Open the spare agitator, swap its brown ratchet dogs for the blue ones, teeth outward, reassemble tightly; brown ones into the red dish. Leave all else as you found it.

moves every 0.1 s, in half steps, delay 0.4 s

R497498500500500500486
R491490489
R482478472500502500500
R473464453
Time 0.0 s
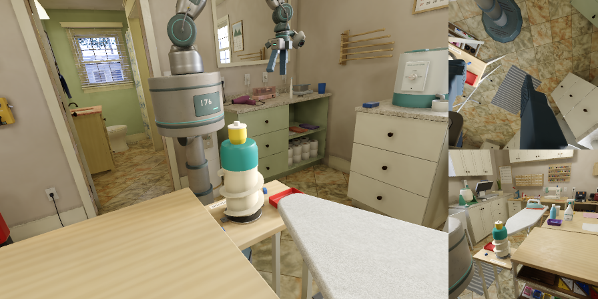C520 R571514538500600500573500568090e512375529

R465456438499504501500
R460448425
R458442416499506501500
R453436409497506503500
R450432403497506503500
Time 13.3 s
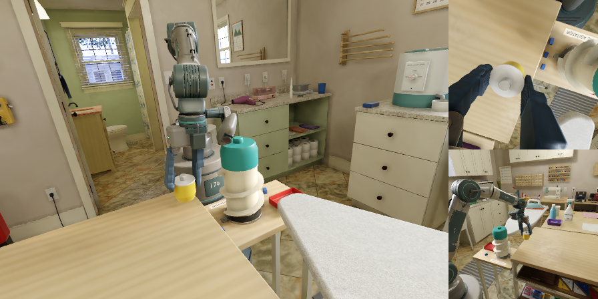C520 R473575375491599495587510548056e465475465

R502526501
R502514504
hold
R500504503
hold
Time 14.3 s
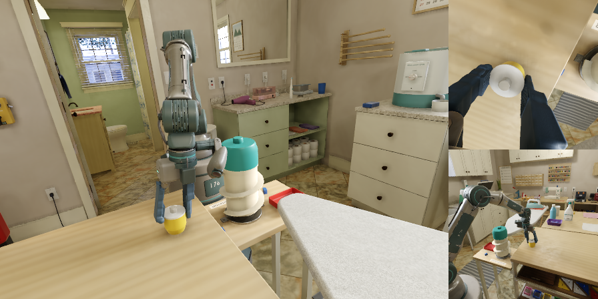C520 R468589370490599494587511548056e464480457

hold
hold
R504492505
R505484506
R504476505
R502468504
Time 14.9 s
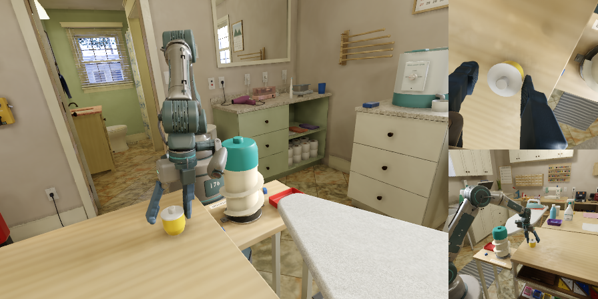C520 R468589370490599494587511548076e464480457

R500460503
R504452505500500500474
R514444518501500498500
R528438533
R542436548502500497500
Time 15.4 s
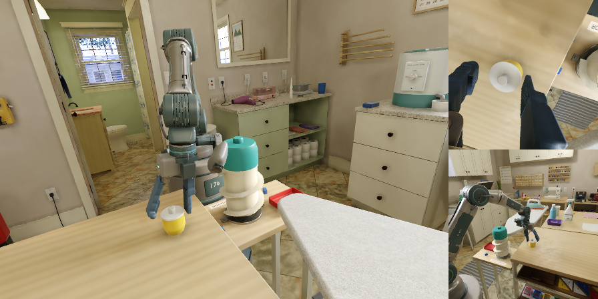C520 R469584370490599494587511548076e464478460

R552434558502500497500
R562434569503500495500
R567436574503500495500
R571440578503500495500
R574444581503500495500
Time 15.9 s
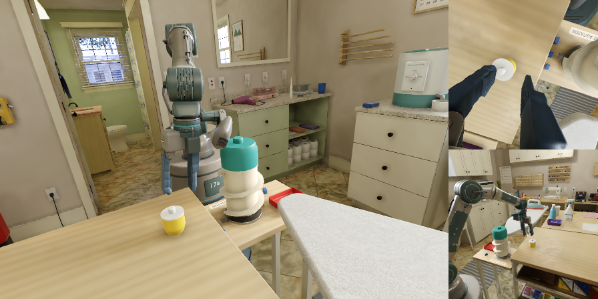C520 R477567379492600495587509548050e465471471

R573452582503500495500
R569462578503500495500
R564476571503500495500
R559486565505500496500
R549496555
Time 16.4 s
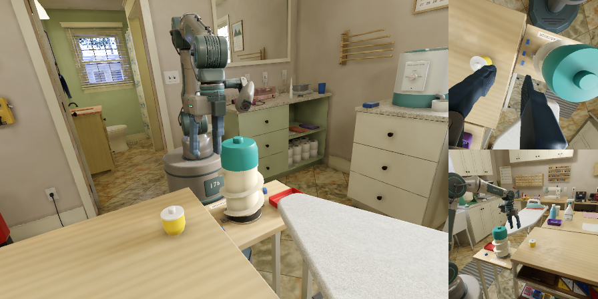C520 R494553398496600497587505549050e467464489

R536502542502500497500
R519504523
hold
hold
hold
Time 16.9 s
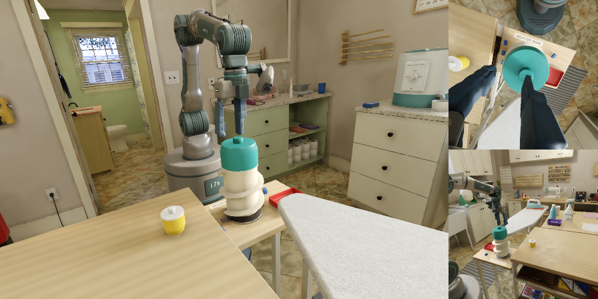C520 R509549415499600499587502549050e468461498

hold
R500506504
R500516504
R499524502
R500528500
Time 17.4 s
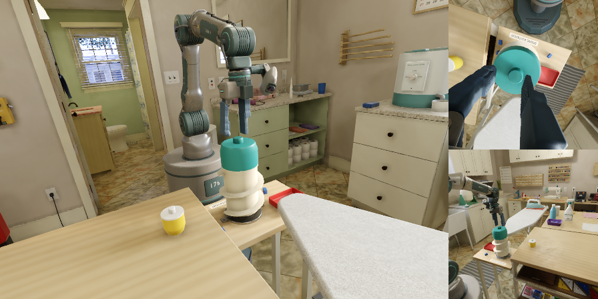C520 R511550416500600500587500549050e468461498

R497520501
R497510501500502500470
hold
R497500501500500500500
hold
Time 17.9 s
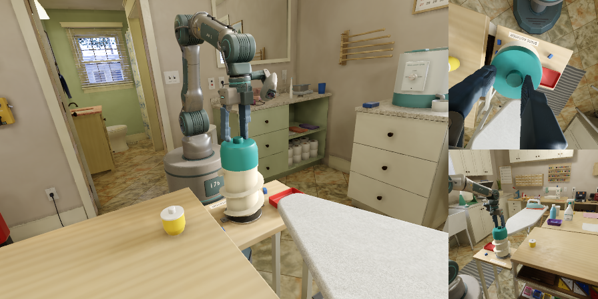C520 R511556416500600500587500549050e469462496

hold
hold
hold
hold
R501496503
